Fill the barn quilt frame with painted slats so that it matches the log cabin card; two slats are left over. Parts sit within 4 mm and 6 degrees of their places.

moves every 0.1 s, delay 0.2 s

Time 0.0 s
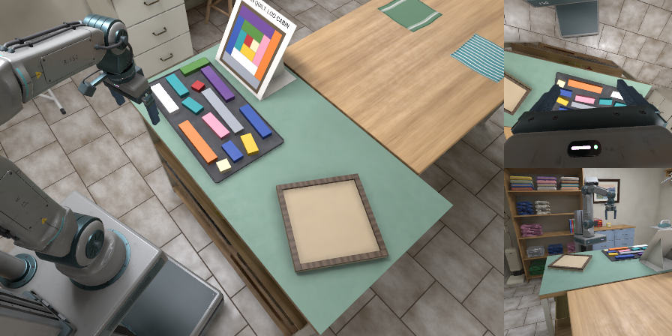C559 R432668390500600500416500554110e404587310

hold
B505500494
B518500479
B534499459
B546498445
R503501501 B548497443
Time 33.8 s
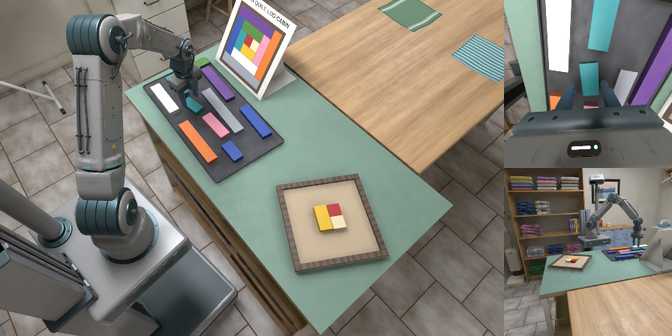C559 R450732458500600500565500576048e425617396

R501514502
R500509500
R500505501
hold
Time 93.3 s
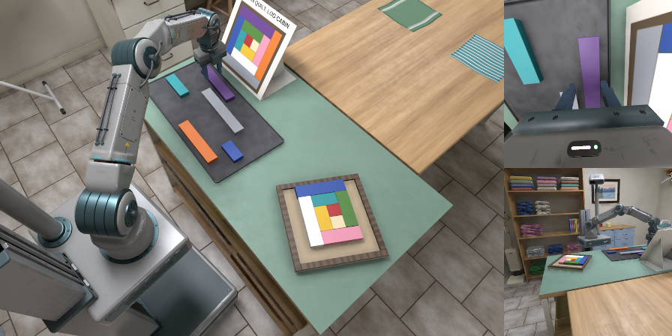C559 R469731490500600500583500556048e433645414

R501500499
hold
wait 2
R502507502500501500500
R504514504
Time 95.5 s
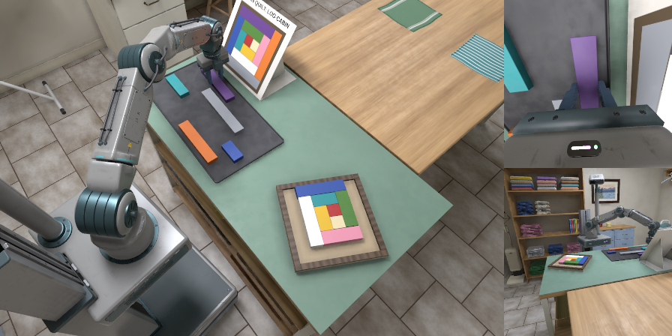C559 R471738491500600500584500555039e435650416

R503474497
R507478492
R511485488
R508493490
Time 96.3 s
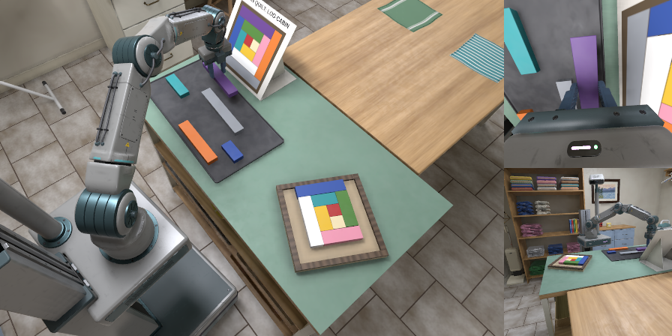C559 R474726487500600500584500555039e435642413

hold
R502499498
R510497488500501500500
R522496476
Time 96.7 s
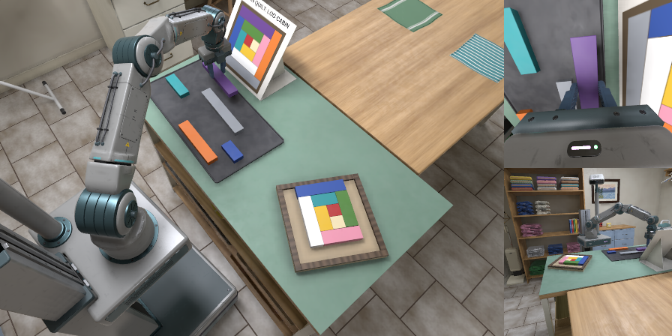C559 R474727487500600500583500556039e436642413

R531494465500502500500
R536493460500504500500
R537493458500505500500
R538493458500504500500
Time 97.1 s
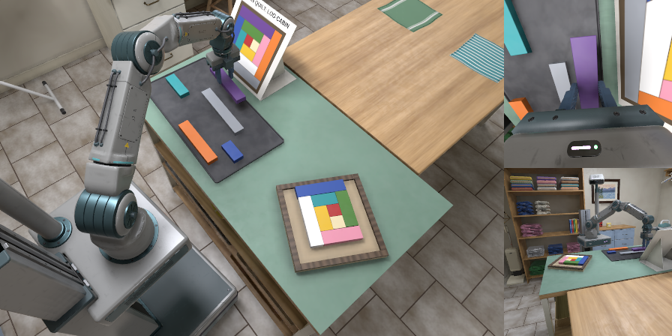C559 R485725474500600501585500553039e439633407

R537494458499504500500
R538494457499504500500
R537495457499505500500
R538494458500505500500
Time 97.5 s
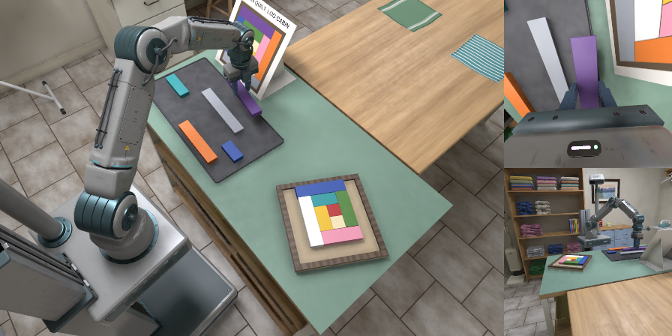C559 R501722457500600500588500548039e446626400

R537495458500504500500
R537495458500504500500
R537496457500505500500
R538495457499505500500
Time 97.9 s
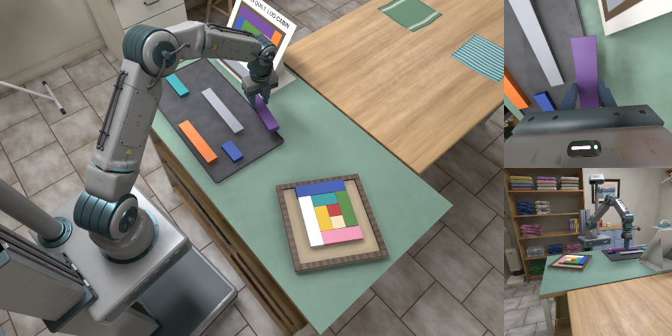C559 R516720439500600501591500542039e454621393

R539495457499504499500
R538496457500504499500
R537497457500505500500
R537497457500505500500
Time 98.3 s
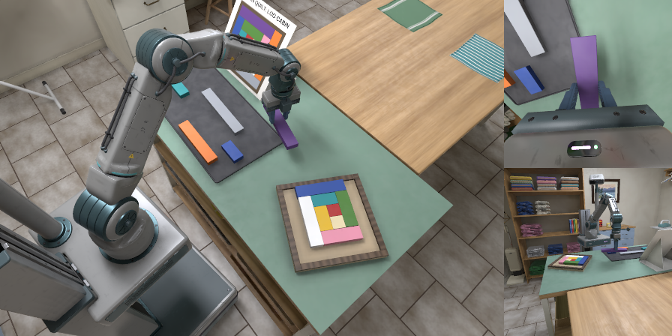C559 R532719421500600500593500536039e462620386

R538497458500504500500
R538497458500504500500
R538498457500505500500
R537498457500505500500
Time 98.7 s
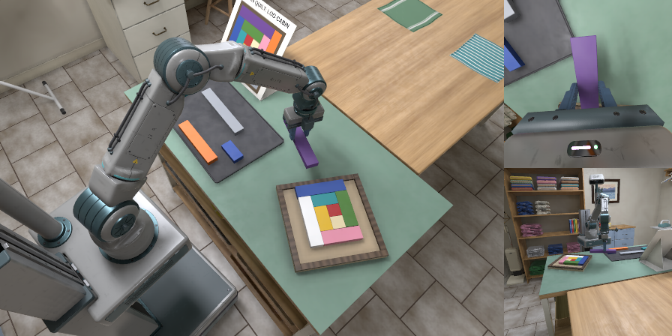C559 R548717403500600500596500530039e472621380

R537498457500504499500
R537498457500504499500
R538498457500504500500
R538499457500504500500
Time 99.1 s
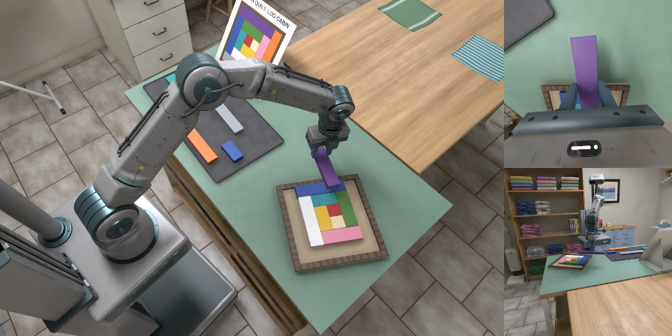C559 R563717385500600500597500523039e482626372

R537499458500504500500
R535499460500504499500
R529499467
R522500475499501500500
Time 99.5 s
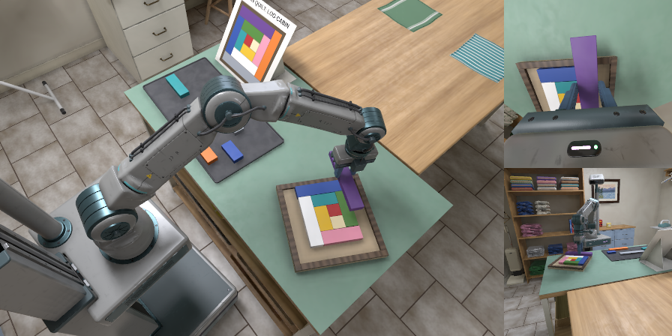C559 R579716368500600500598500518039e494634363

R511500487
R504500496
hold
hold
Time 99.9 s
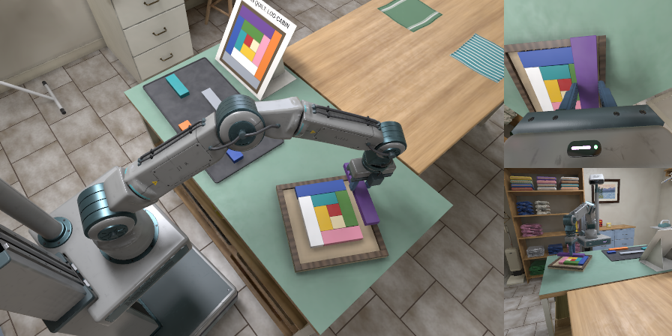C559 R585716361500600500599500517039e499638359

R505506496
R510512491501500500500
R511521490
R508525493
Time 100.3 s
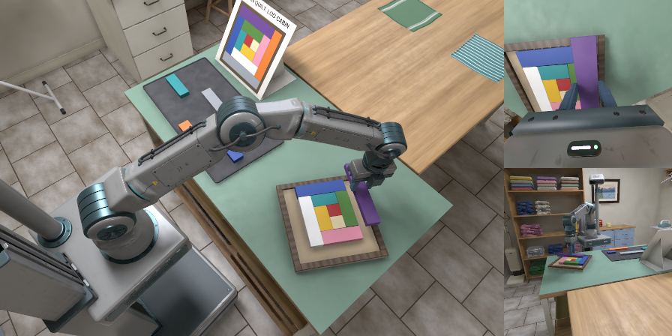C559 R586719359500600500599500517039e501641357

R503525498500501499500
R501521500
R500516500
R500512500
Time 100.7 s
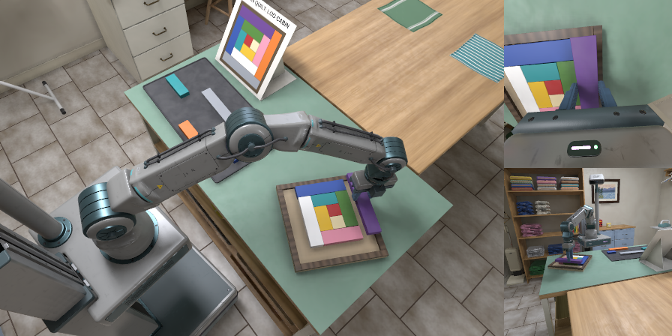C559 R588729357500600500599500516039e504646357

R499508500
R498505499
R498505499
R499505500
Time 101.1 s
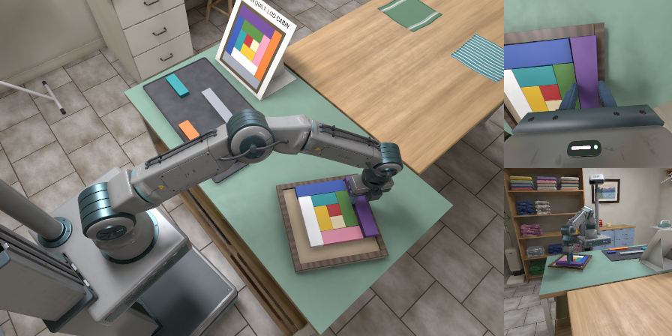C559 R588733357501600500599499516039e504648357

R500504501
R500503500500499500515
R500501500500500500503
R500500499500500500500
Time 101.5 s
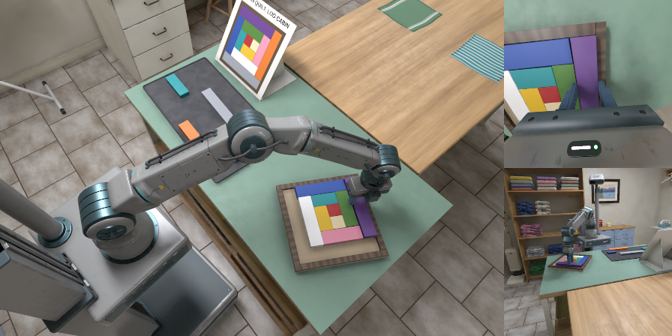C559 R588734358501600500599499516041e504648357

hold
hold
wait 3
R498487501
R494476503
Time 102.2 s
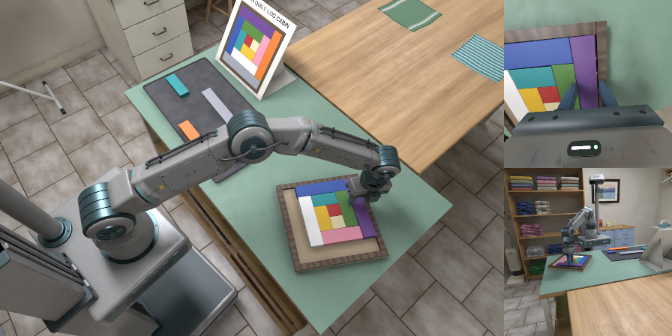C559 R588734357501600500599499516042e504649357

R479474510500499500500
R463482518500497500506e471462521
R453489524500495500500e465460523
R450494525500495500500
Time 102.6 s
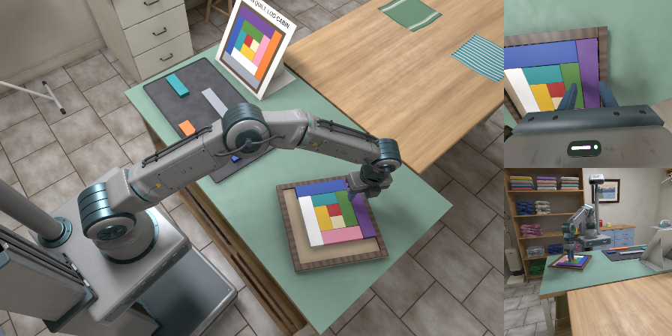C559 R582727360501600501598499517046e497637361

R449496524499495501500
R449497524499495501500
R449497524500494501500
R449497524500494500500
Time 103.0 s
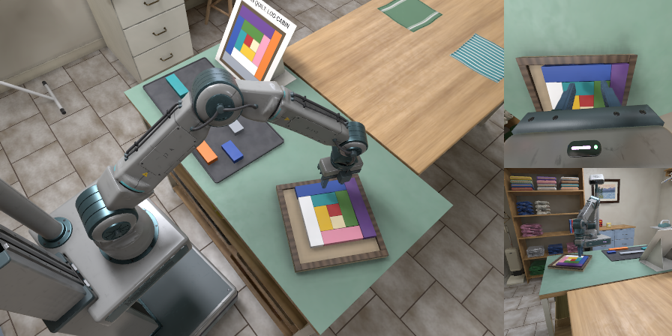C559 R562724370501600500597499525048e482623368

R450497524500495500500
R449498525500495501500
R449499524500494501500
R449499524500494501500
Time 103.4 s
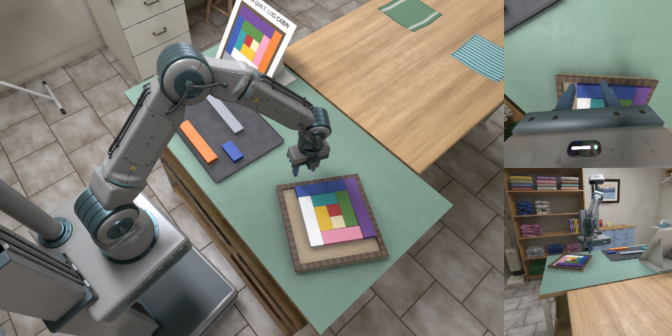C559 R540723380501600501595499532048e468612371

R449500524499495500500
R449500525499495500500
R449501525500494501500
R449502524500494501500
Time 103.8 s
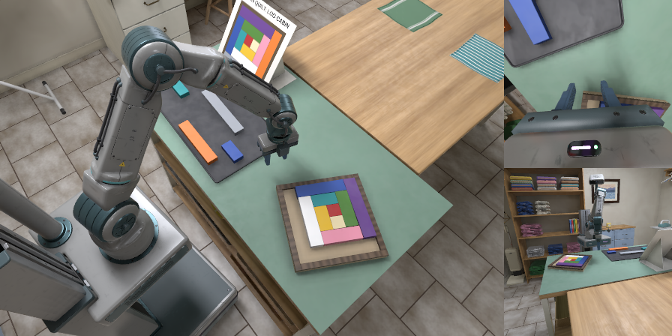C559 R519723391501600500592499540048e454605372

R449503524500495500500
R449503525500495500500
R449504524500494501500
R449504524500494501500
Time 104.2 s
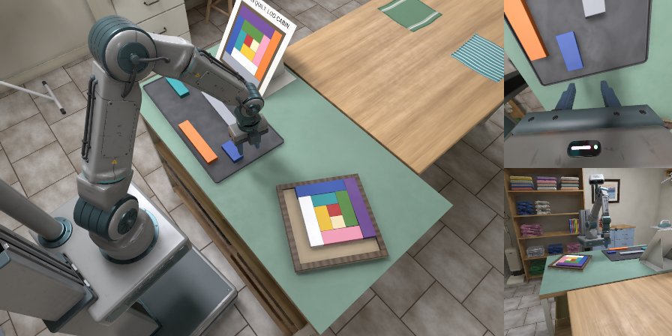C559 R498724401501600500588499547048e442602373

R449504524500495500500
R449504525500495500500
R450505525500495500500
R452507523500495501500
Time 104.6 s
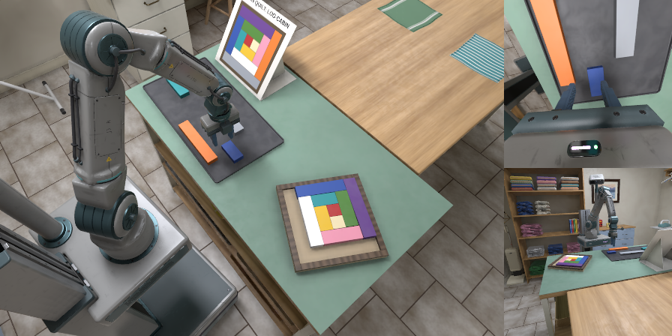C559 R476726411500600500584500554048e432600374

R462511517
R475513511
R488510505
hold
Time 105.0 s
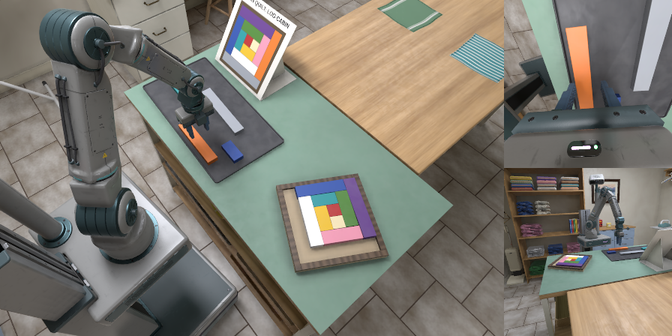C559 R459729419500600500581500559048e425602378

R500500500501499500500
hold
R501500500500500500500
R501501500
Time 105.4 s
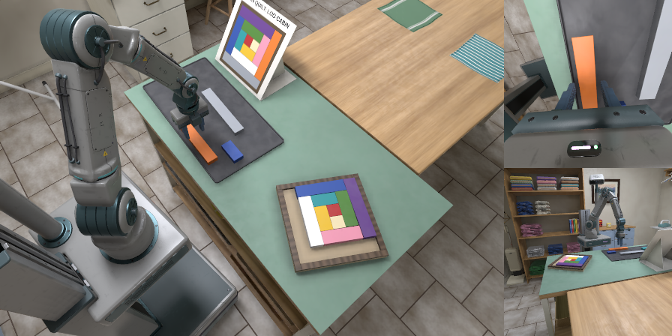C559 R457731420500600500581500559048e425602378

R499507501500499500500
R498514501
R498516500
R499514500
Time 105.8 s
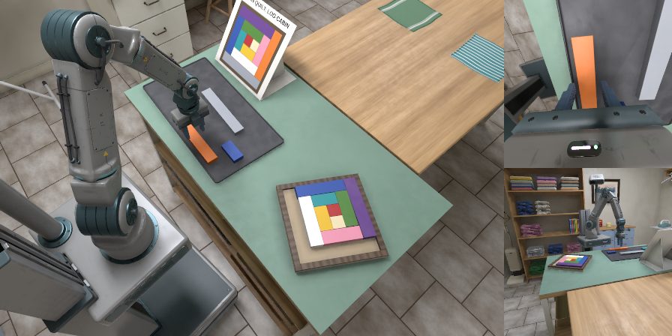C559 R457733421500600500580500560048e426603380

R499509500
R500505500
R500502500
hold
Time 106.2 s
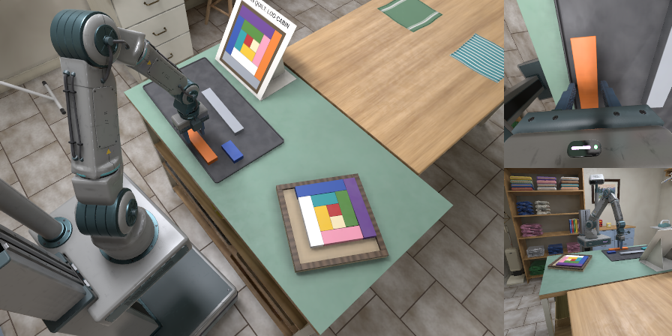C559 R456738421500600500580500560048e427606383

R501500500
R501500500500500500487
hold
hold
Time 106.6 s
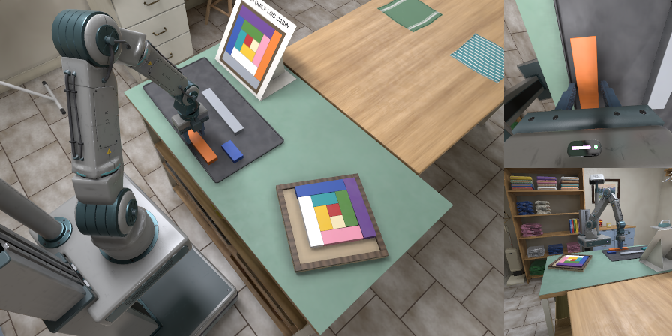C559 R456738421500600500580500560048e427606384

hold
R500500500500500500495
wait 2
R500492500
R500484500
R501477499
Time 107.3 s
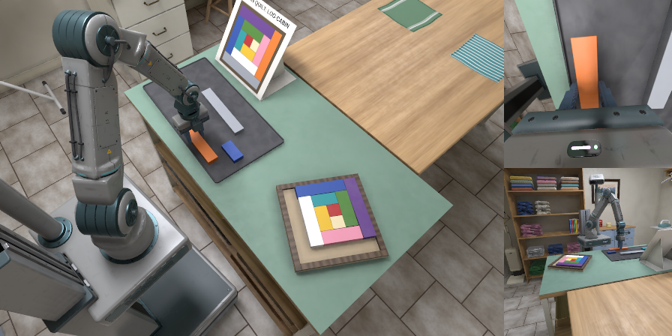C559 R456738421500600500580500560039e427606384

R503475497
R508479493
R512486490
R509494492
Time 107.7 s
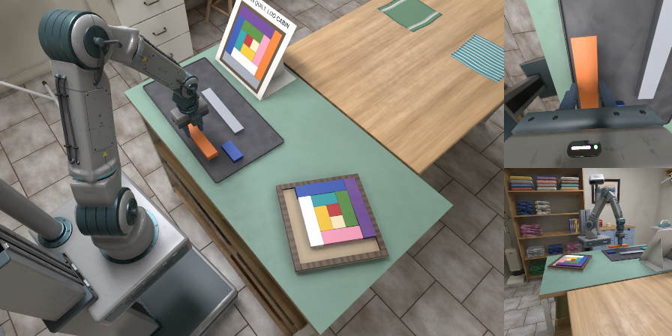C559 R458728419500600500580500560039e425601376

R504498497
hold
hold
hold
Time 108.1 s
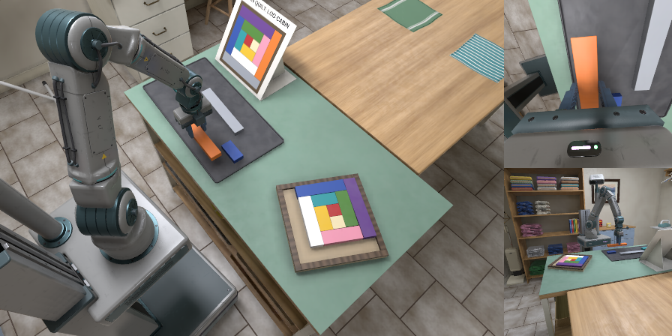C559 R460727417500600500580500560039e426600374

R512497489500498500500
R524495478500496500500
R535493469500493500500
R540493466500490500500
R542493463499487500500
